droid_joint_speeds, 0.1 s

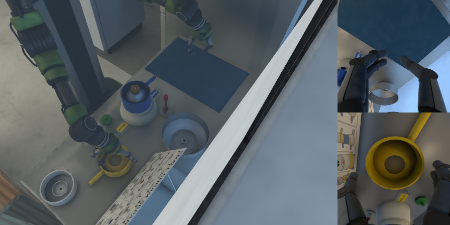R joints 23 22 47 41 -48 109, 590 -377 847, 0 0 -100, -90 -44 0, 126, tips 0 -87 138, 12 86 139, -12 86 139. L joints -4 13 84 -24 -64 -141, 608 221 984, 1 0 -100, 86 51 1, 28, tips 0 23 145, 12 -22 146, -12 -22 146. Torso joints 821. Base. Camera 1004 -580 1844, -31 44 -85, 81 58 1

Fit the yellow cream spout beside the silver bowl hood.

[0.00, 0.23, -0.64, 0.31, 0.29, -0.43, 0.00, 0.000, 0.000, 0.000, 0.000, 0.000, 0.000, 0.000, 0.000, 0.000, 0.00, 0.00, 0.01, 0.00, 0.00, 0.00, 0.78, 0.000, 0.000, 0.000, 0.000, 0.000, 0.000, 0.000, 0.000, 0.000, 0.000, 0.000, 0.000, 0.00]
